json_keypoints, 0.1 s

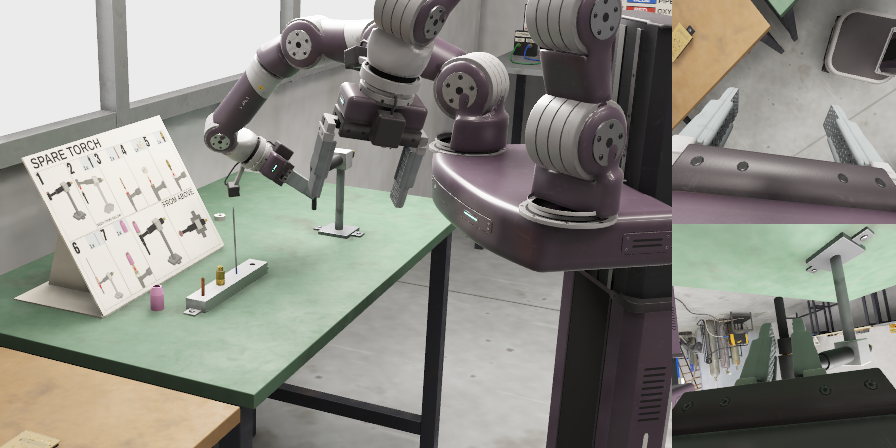R 258 -545 912, -82 -8 -57, 10 -100 0, 21. L 371 247 1137, 17 -23 -96, -98 -3 -17, 94. Base. Camera 662 1321 1445, -23 -93 -30, -97 23 3
{"right": {"points": [355.8, -535.4, 981.2, 255.9, -524.8, 912.5, 259.9, -565.3, 912.5]}, "left": {"points": [349.9, 274.7, 1251.8, 314.5, 245.7, 1127.0, 426.7, 248.8, 1146.6]}, "base": [0.0, 0.0, 0.000]}

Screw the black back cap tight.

{"right": {"points": [351.5, -513.6, 982.6, 253.4, -528.4, 913.4, 262.3, -557.4, 913.6]}, "left": {"points": [350.0, 275.3, 1251.6, 314.7, 246.3, 1126.8, 427.0, 249.5, 1146.4]}, "base": [0.0, -0.1, 0.000]}
